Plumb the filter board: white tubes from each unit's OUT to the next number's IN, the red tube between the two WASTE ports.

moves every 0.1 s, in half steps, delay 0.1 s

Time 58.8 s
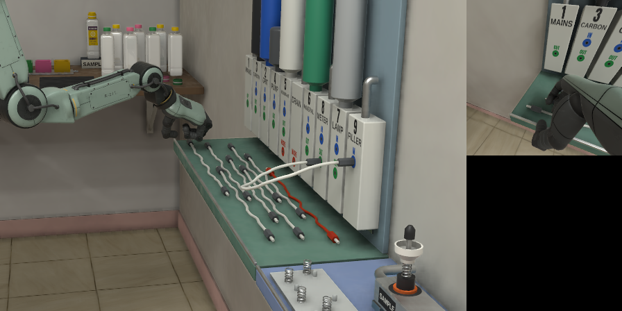C514 R470624776489588546597500522025t522526629i522587630m508553590r487548580e381583685

R500518500503498500500
R500526500
R500528500
R501522501
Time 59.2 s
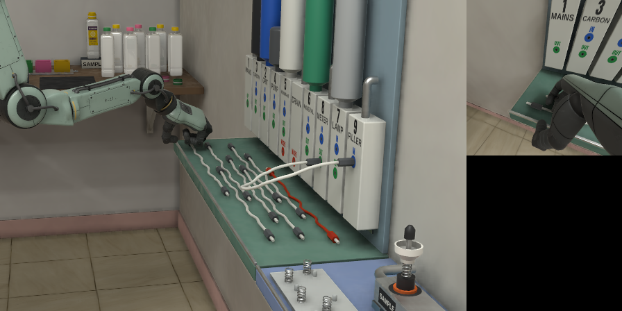C514 R470629776489588547597500523025t522526629i522587630m508553590r487548580e381583684

R500514500
hold
hold
hold
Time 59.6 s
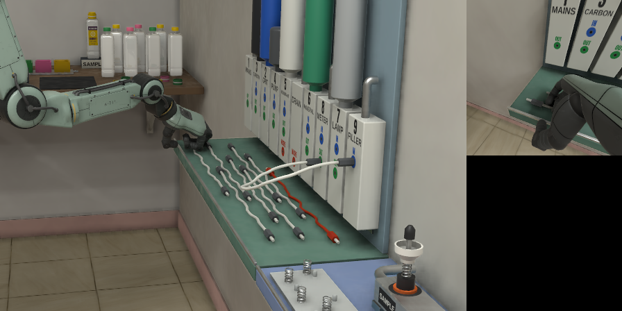C514 R470631776489588547597500523025t522526629i522587630m508553590r487548580e381583684

R500502500t500503500i500497500
R499504501t500505500i500495500
R497504500
R496502498t500503500i501495500
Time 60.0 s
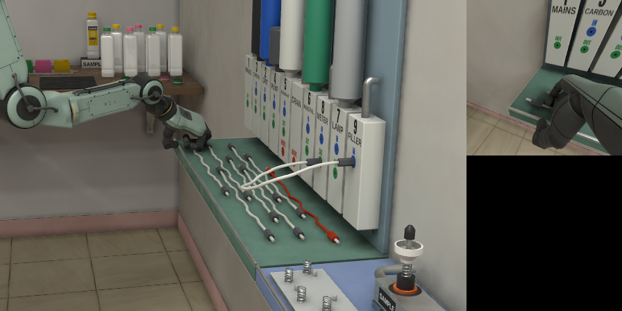C514 R470631776489588547597500523018t522530629i523582630m508553590r487548580e381583684

Rt500497499i501495500
R497502500i501495500
R497500500t500497500i500495500
R497500500i500495500
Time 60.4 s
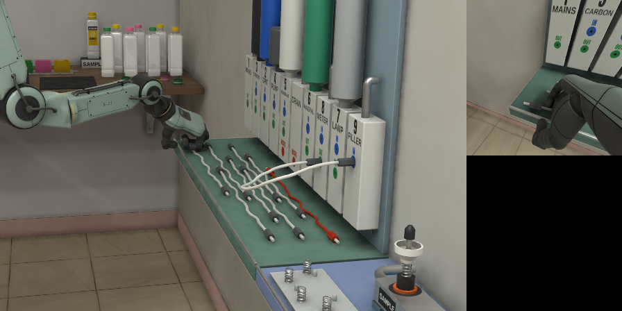C514 R469631776489588547597500523018t522527629i523576630m508553590r487548580e380583684

R497500500i500495500
R496500498i501495500
Ri501495500
R497502500i501495500
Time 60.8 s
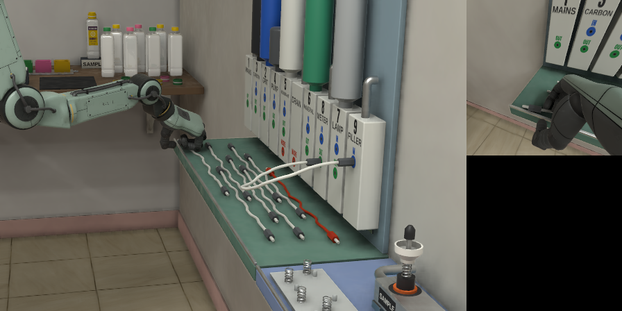C514 R469631776489588547597500523015t522527629i525570631m508553590r487548580e380583683

Ri500495500
Ri500495500
Ri500495500
Ri501494499
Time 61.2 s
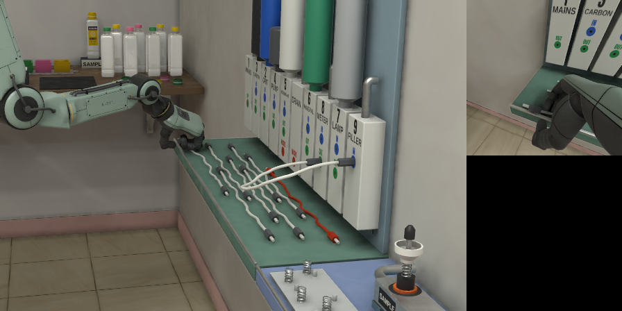C514 R468631776489588547597500523013t522527629i525566631m508553590r487548580e380584683

Ri500497499
Rt500503499i501497498m500500499r500500499
R497498500t500507499i501495497m500499496r500500496
R496496498t501508498i502493496
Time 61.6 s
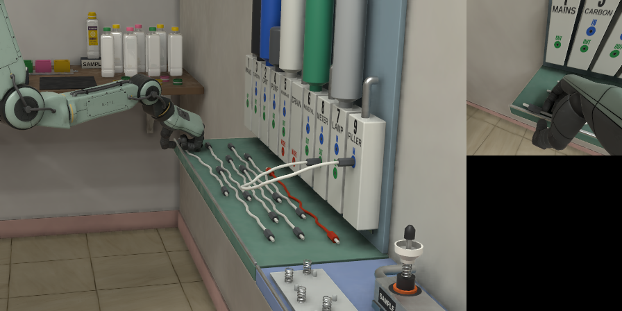C514 R468631776489588547597500523006t522532628i525563630m508552587r487549577e380584683

R494496500t500506498i501492496m500500496r500500496
R493498498t500505499i501493497m500500496r500500497
R496496498t500505499i501495498m500500496r500500497
Rt500504500i501495499m500500496r500500497
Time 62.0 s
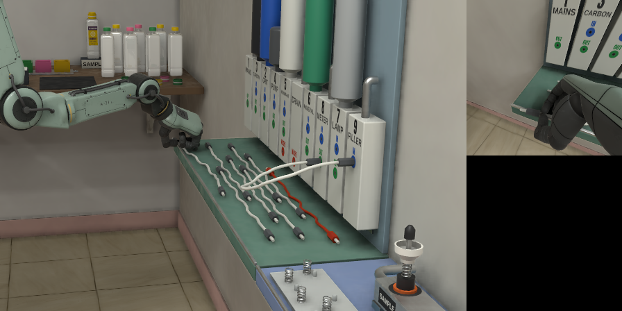C514 R467631776489588547597500523000t523537627i526558628m508552583r487549574e379584683

Rt500504499m500500496r500501497
R500498500t500505498i500494497m500500496r500501497
R500492500t500506497m500500497r500501497
R501488501m500501497r500501497
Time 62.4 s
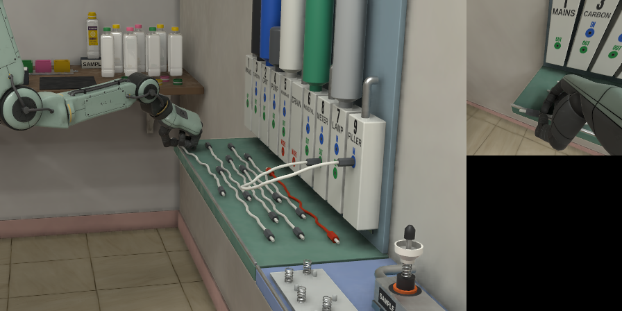C514 R467630776489588547597500523000t522538628i526558630m508552578r487550570e379584683

R504480502t500506497r500501498
R506478500m500501499r500502499
R506486500t501507497
hold
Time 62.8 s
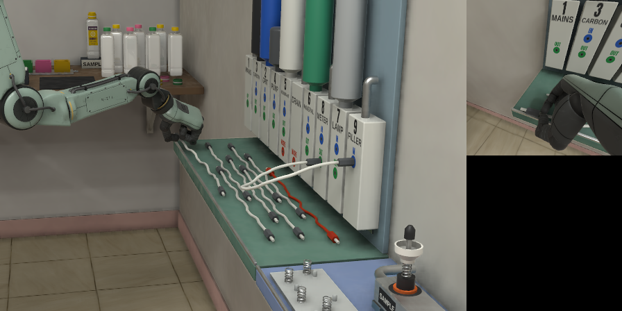C514 R468626776489588547597500523000t522539628i526558630m508554576r487552568e380584683

R500500500
hold
R500498500
R500492500500504500500
R501484499501512501500
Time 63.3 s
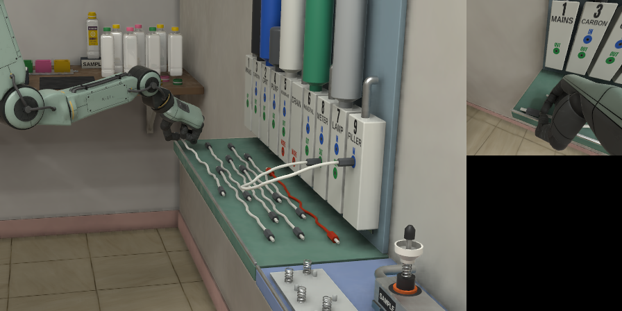C514 R468625776490588547598500522000t522539628i526558630m508554576r487552568e380584683

R507476496500526503500
R514468492500542503500
R523468489500550503500
R529472487500552503500
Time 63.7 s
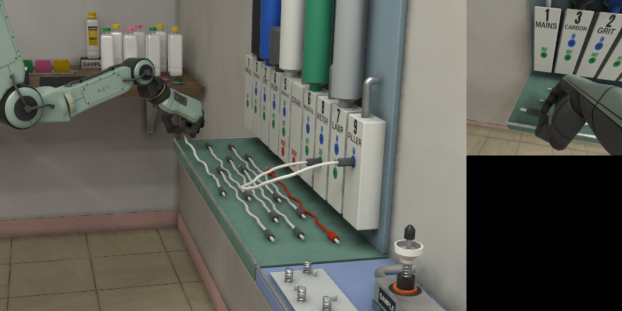C514 R473619774503587549599502489000t522539628i526558630m508554576r487552568e379583685

R533474485500554503500
R533476485500554503500
R533478485498554504500
R533476488498554504500
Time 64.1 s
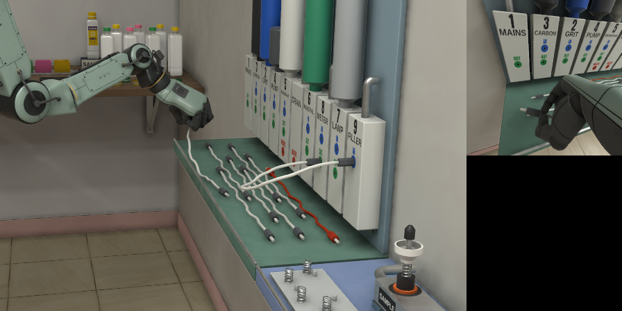C514 R481613770520587545587505451000t522539628i526558630m508554576r487552568e383581693

R534476487500552503500
R534478487500552503500
R534480487498554504500
R536480488498554504500
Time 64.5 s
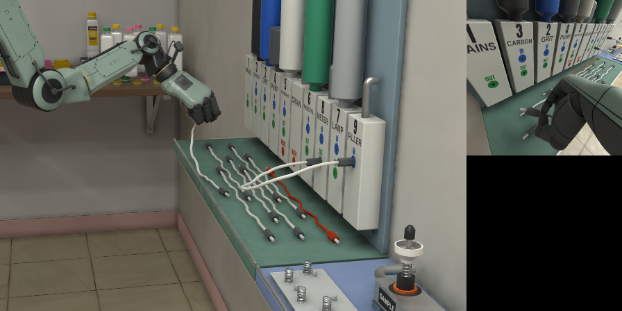C514 R488609767533588536564507424000t522539628i526558630m508554576r487552568e391575704

R537480490498552504500
R537478490498552504500
R537482493498550504500
R538486497500544503500
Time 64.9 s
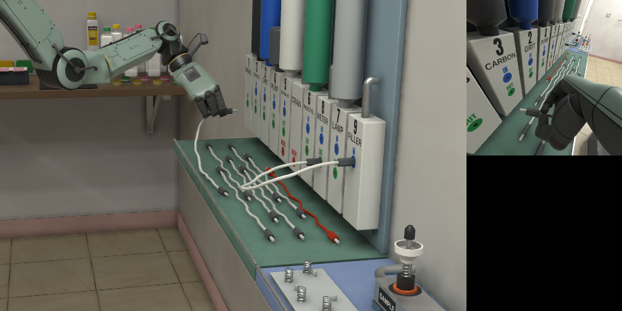C514 R497605764542589519526508404000t522539628i526558630m508554576r487552568e403563717

R531490501500532503500
R521496502500518503500
R510498502
R503498500500502500500
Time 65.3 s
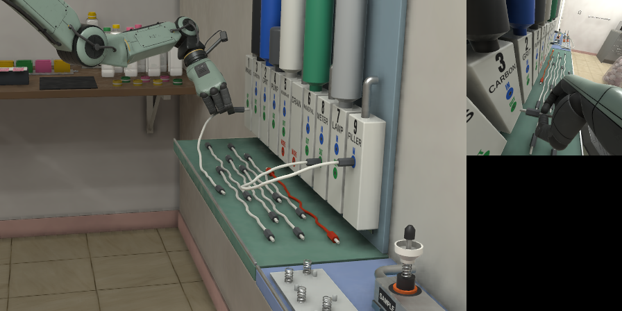C514 R502604764543589514514508401000t522539628i526558630m508554576r487552568e411553723

hold
hold
R503500503
R507500504500502500500
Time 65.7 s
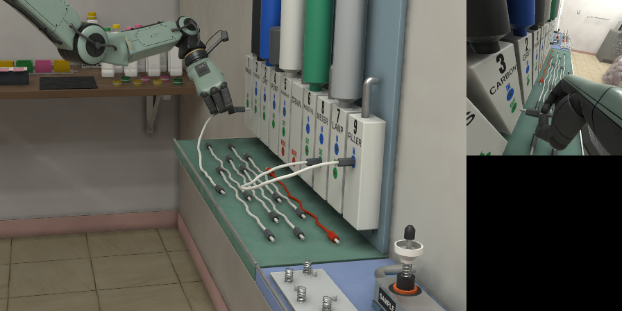C514 R502604765544589513513508401000t522539628i526558630m508554576r487552568e411553723

R513500505500506500500
R517502503500506500500
R517500503
R517500503
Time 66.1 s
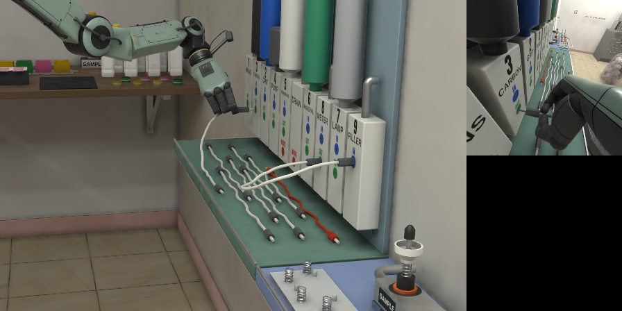C514 R506604766544589512510508401000t522539628i526558630m508554576r487552568e415547726

R521498505
R524498505
R528498506
R528500506
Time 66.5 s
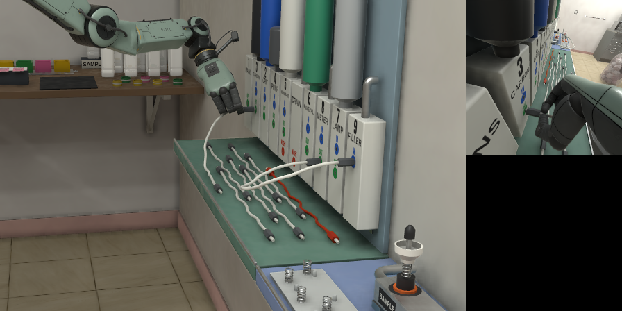C514 R509604766544589512510508401000t522539628i526559630m508554576r487552568e418542729

R527498505
R524498505
hold
hold
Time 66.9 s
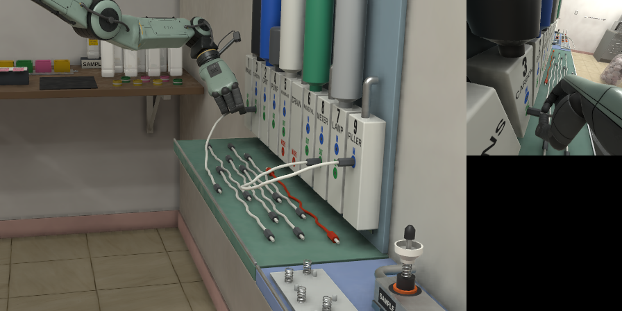C514 R509604767544589512510508401000t522539628i526560629m508554576r487552568e420539730

R511498503
R500498500t500504499i500498499m500500502r500499502
R499498499t500501500i499508501m500500505r500499506
Rt500499500i498515501m500497510r500496509
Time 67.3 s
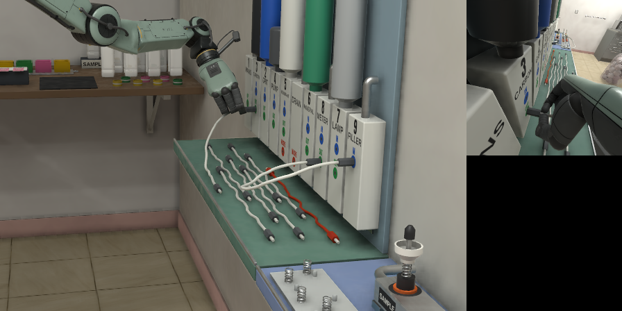C514 R509604766544589512510509401000t522540628i525561629m508553578r487551570e418543728

Rt501498501i498515501m499499510r500497508
Rt501498501i499508501r500499506
R499500499t501500500i500501500m500500503
R499496501t501497500i500502500m500500502
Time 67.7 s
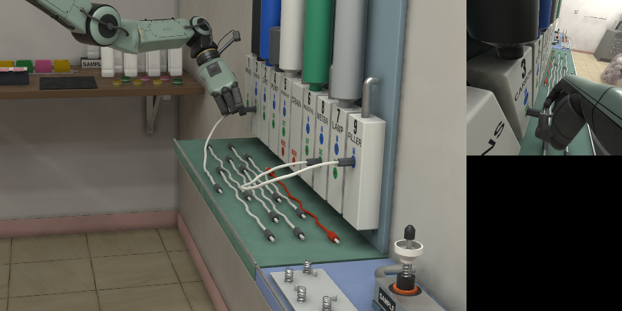C514 R509604766544589512510508401007t522537629i524575631m508552588r487549579e418542728

R497488500t501493500i499505500
R495474491497492503500i499506500m500501501
R488462481490482507500t500496500
R485466464484474509500t499500500
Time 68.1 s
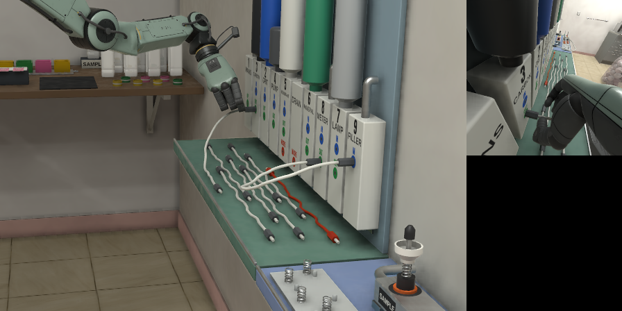C514 R507598764540591512519504402017t523531629i523581631m508553590r487549580e416547725

R486482447481470509500
R486494436481470509500
R485502426480466511500
R484510413477460514500
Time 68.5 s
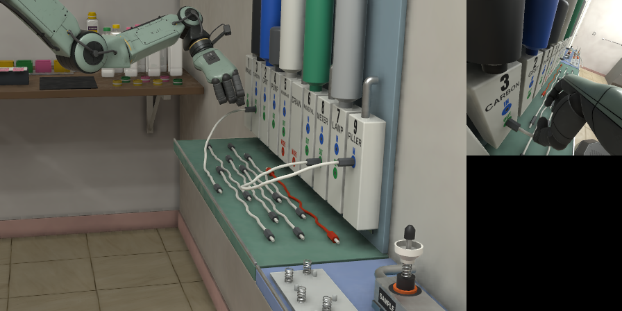C514 R504596751531595508540494408016t522532629i523581631m508553590r487549580e409561714

R484518410473456515500
R486522409473456515500
R485524412474456513500
R484522410474456513500
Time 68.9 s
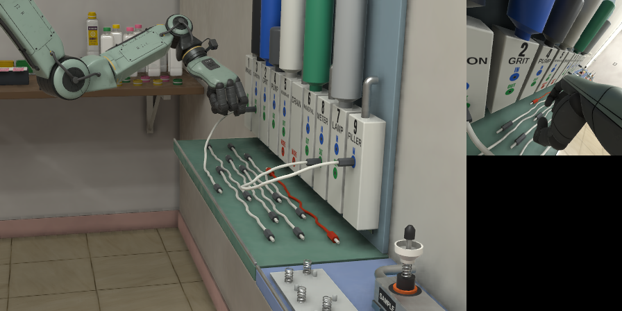C514 R500602728518598496572484433016t522532629i523581631m508553590r487549580e400573699

R484522410473458515500
R486522409473458515500
R486524409474456513500
R484524413474456513500
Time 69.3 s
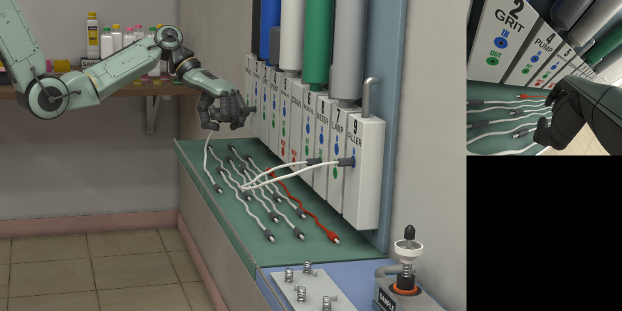C514 R496607708511598481592483464016t522532629i523581631m508553590r487549580e391580686

R485524415474458513500
R485524415474458513500
R485528415473456515500
R484530416473456515500
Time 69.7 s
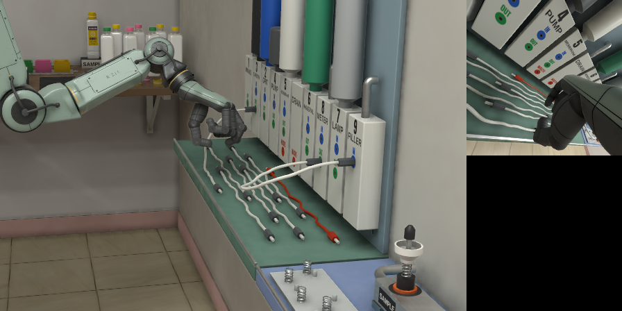C514 R493611691509594467599488494016t522532629i523581631m508553590r487549580e381584676

R486532430476458515500
R489534453477460514500
R494530476481472509500
R497522494490486504500
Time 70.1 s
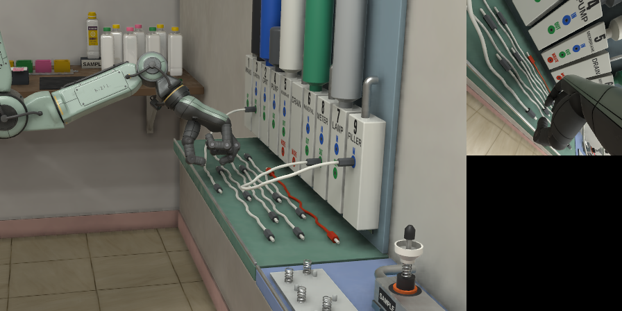C514 R491618679512588454597500525016t522532629i523581631m508553590r487549580e375586671

R500512503
hold
hold
R500506503
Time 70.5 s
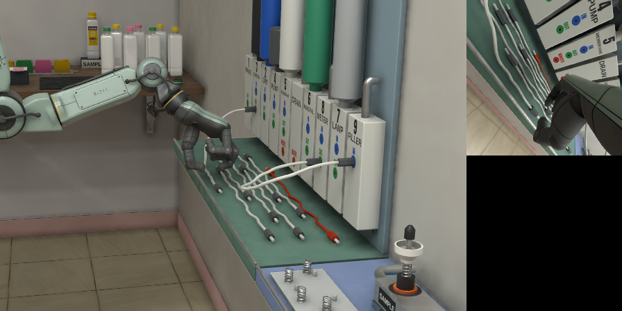C514 R491619679512588454597500525016t522532629i523581631m508553590r487549580e375586671

R498514507
R497528511
R495536515
R497536511
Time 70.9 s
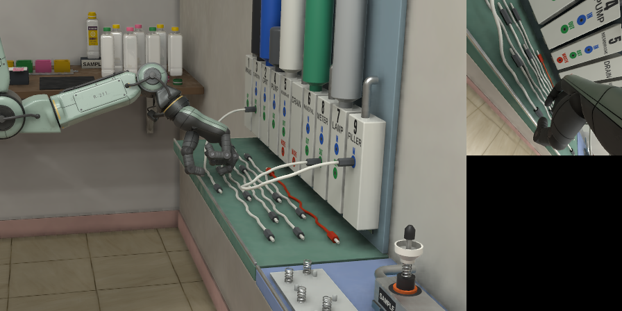C514 R490626682512588454597500525016t522532629i523581631m508553590r487549580e374586671

R498530504
R499520501
R500512500
hold
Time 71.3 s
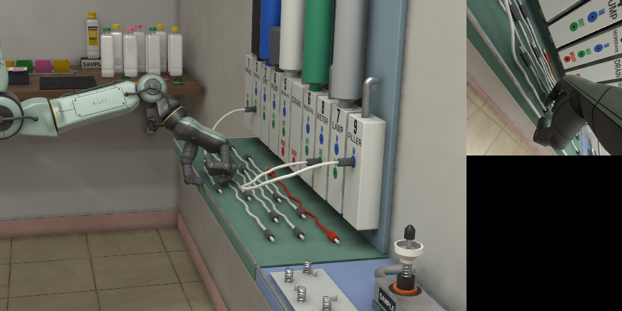C514 R490630682512588454597500525016t522532629i523581631m508553590r487549580e373586671

hold
hold
R499502501t500503500i500496500
R499504501t500505500i500495500
Ri500495500
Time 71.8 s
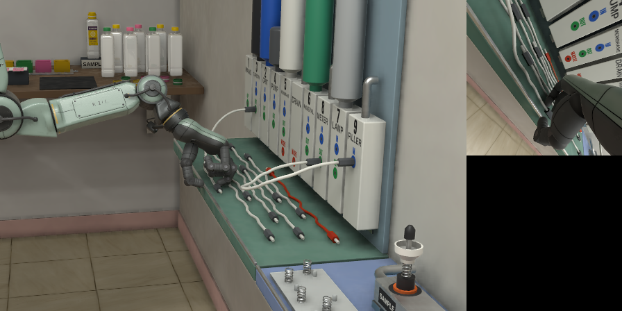C514 R490630682512588454597500525011t522535629i523578631m508553590r487549580e373586671

R499502499i500495500
Rt500497500i500495500
R499502499i500495500
Ri500495500
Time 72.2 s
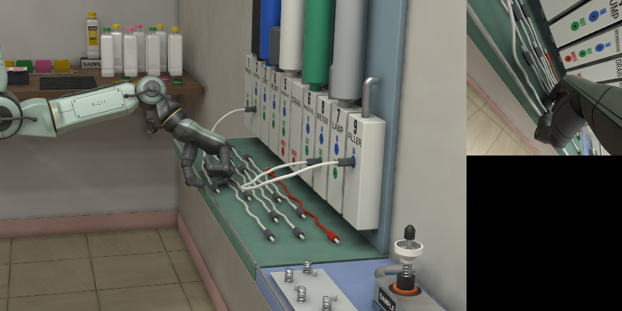C514 R490630682512588454597500525010t522533629i524572630m508553590r487549580e373586671

Ri500495500
Ri500495500
Ri500495500
Ri500495500
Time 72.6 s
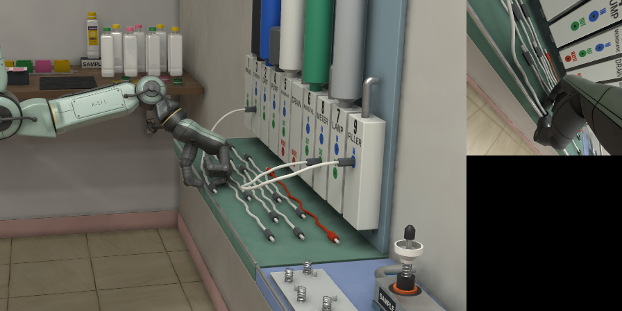C514 R490630682512588454597500525008t522532629i525566630m508553590r487549580e373586671

Ri500496500
R499500499i500496500
R497498500i500496500
R496498498i501495499
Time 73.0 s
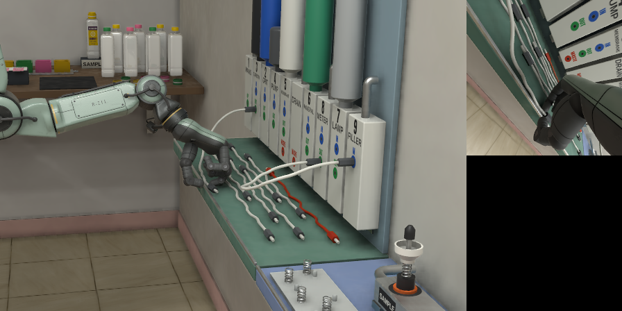C514 R490630682512588454597500525007t522532629i525564631m508553590r487549580e373586671

R494496497t500502500i500498499
R494498497t501505499i501495497m500500498r500500498
R494500497t501508498i502493496m500499496r500500496
R496500498t501507497i502492496
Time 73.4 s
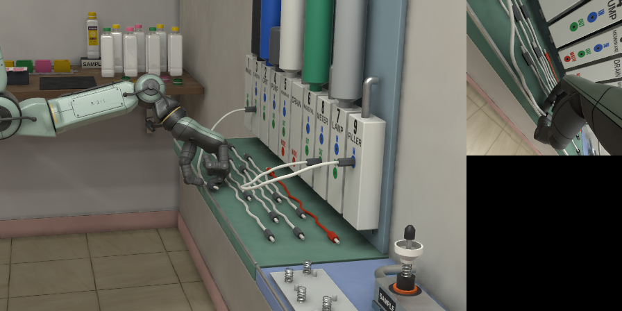C514 R489629682512588454597500525000t523537628i526560629m508552587r487549578e372586671

Rt500506498i501494497m500500496r500500497
R500494500t500506498i500493497m500500496r500500497
R500488500t500507498i501492496m500500496r500500497
R503480500i501494497m500500496r500500497
